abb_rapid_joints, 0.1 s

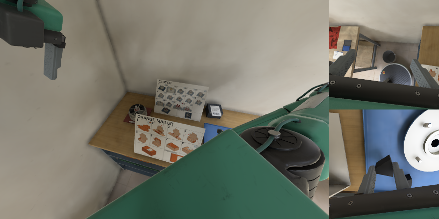R joints 59 92 -127 131 -148 45 96, 182 -432 72, 0 0 -100, -52 -85 0, 33. L joints 151 15 -106 106 133 -115 -66, 380 98 698, 10 59 -80, 64 -65 -40, 110. Torso joints 886. Base. Head -30 49. Camera 122 -42 794, 57 -33 -75, -50 -87 0
T_ROB_R: MoveAbsJ [58.6,92.3,-126.8,131.5,-148.2,45.0,96.3], vmax, fine, tool0;
T_ROB_R: g_MoveTo 33.3;
T_ROB_L: MoveAbsJ [151.1,15.3,-105.8,106.3,133.4,-114.9,-66.4], vmax, fine, tool0;
T_ROB_L: g_MoveTo 110.0;
Set_torso [886.3];
Set_base [0.0,0.0,0.0];
Set_head [-29.8,48.7];

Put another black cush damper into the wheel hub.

T_ROB_R: MoveAbsJ [56.6,100.9,-115.5,136.0,-135.7,48.6,84.2], vmax, fine, tool0;
T_ROB_R: g_MoveTo 26.5;
T_ROB_L: MoveAbsJ [151.0,15.3,-105.7,106.2,133.3,-115.1,-66.4], vmax, fine, tool0;
Set_base [0.1,0.0,0.0];
Set_head [-29.7,48.8];
